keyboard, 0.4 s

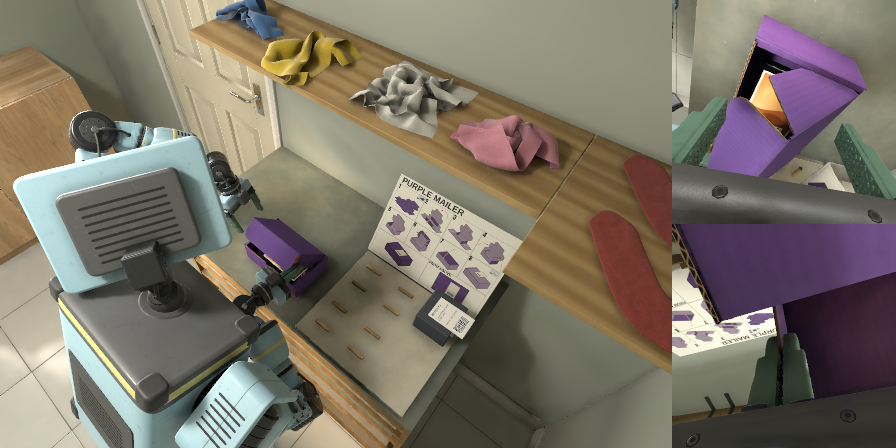R -111 1054 659, 72 5 69, -69 -7 72, 2. L -271 993 805, 31 94 -15, 49 -3 87, 93. Base. Camera 2015, 0 79 62, 100 -1 0

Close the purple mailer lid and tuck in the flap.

R> x2 L> d38 f2 s26 i9 e10 j15 z15
